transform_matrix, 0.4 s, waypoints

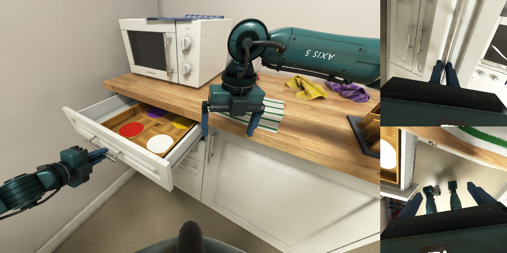R 406 -98 188, 0 0 -100, 0 -100 0, 110. L 460 316 36, 87 -32 -38, 34 -16 93, 13. Base. Head 0 38. Camera 117 1 430, 79 0 -62, 0 -100 0
right matrix: 1.000 0.000 -0.002 0.406 0.000 -1.000 0.001 -0.098 -0.002 -0.001 -1.000 0.188; gripper: 0.110
left matrix: 0.357 0.341 0.870 0.460 0.934 -0.164 -0.318 0.316 0.034 0.926 -0.377 0.036; gripper: 0.013
base: 0.000 0.000 0.000
head: 0.002 0.663

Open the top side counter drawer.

right matrix: 1.000 0.000 0.000 0.405 0.000 -1.000 0.001 -0.098 0.000 -0.001 -1.000 0.189
left matrix: 0.348 0.345 0.872 0.447 0.937 -0.140 -0.319 0.320 0.012 0.928 -0.372 0.038; gripper: 0.000
